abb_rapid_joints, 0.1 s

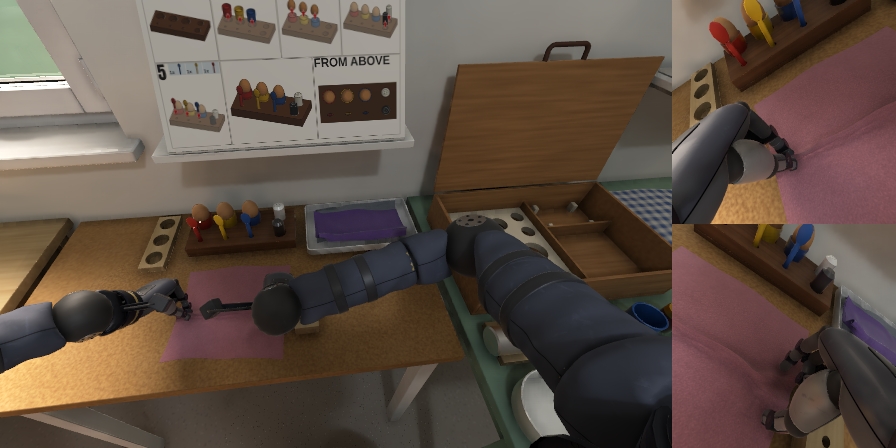R joints 66 13 -101 105 -155 86 -72, 466 48 24, 3 10 -99, 99 -11 2, 33, tips 14 11 125, 16 75 126, 7 43 74, -10 41 66, -21 39 60. L joints 76 63 -110 110 39 -34 71, 497 242 16, -6 -18 -98, -99 14 3, 0, tips 16 -44 125, 17 -57 127, 6 -45 63, -10 -43 56, -22 -42 51. Torso joints 664. Base. Head -12 46. Camera 129 -16 616, 68 -14 -72, -21 -98 0
T_ROB_R: MoveAbsJ [66.5,13.1,-100.5,104.6,-154.8,86.0,-71.5], vmax, fine, tool0;
T_ROB_R: g_MoveTo 33.0;
T_ROB_R: Set_thumb [14.1,11.1,124.8];
T_ROB_R: Set_index [15.9,75.0,126.2];
T_ROB_R: Set_middle [6.6,43.3,74.4];
T_ROB_R: Set_ring [-9.9,40.5,66.0];
T_ROB_R: Set_little [-21.3,38.8,59.6];
T_ROB_L: MoveAbsJ [76.4,63.4,-110.4,110.4,39.3,-33.8,70.8], vmax, fine, tool0;
T_ROB_L: g_MoveTo 0.0;
T_ROB_L: Set_thumb [16.3,-44.2,125.4];
T_ROB_L: Set_index [17.3,-57.0,126.9];
T_ROB_L: Set_middle [6.3,-45.3,63.0];
T_ROB_L: Set_ring [-10.0,-43.0,55.9];
T_ROB_L: Set_little [-21.8,-41.7,50.7];
Set_torso [663.6];
Set_base [0.0,0.0,0.0];
Set_head [-11.9,46.0];

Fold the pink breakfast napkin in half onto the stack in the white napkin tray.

T_ROB_R: MoveAbsJ [66.6,13.1,-100.4,104.7,-154.5,86.1,-71.6], vmax, fine, tool0;
T_ROB_R: g_MoveTo 33.3;
T_ROB_R: Set_thumb [13.9,10.8,124.8];
T_ROB_R: Set_index [15.7,75.0,126.0];
T_ROB_R: Set_ring [-9.9,40.6,66.1];
T_ROB_R: Set_little [-20.6,39.1,59.3];
T_ROB_L: MoveAbsJ [76.3,63.4,-110.4,110.3,39.2,-33.7,70.8], vmax, fine, tool0;
T_ROB_L: g_MoveTo 0.6;
T_ROB_L: Set_thumb [17.6,-70.3,114.5];
T_ROB_L: Set_index [20.2,-30.5,114.9];
T_ROB_L: Set_middle [6.4,-45.2,62.7];
T_ROB_L: Set_ring [-10.1,-43.3,55.8];
T_ROB_L: Set_little [-21.4,-41.7,50.7];
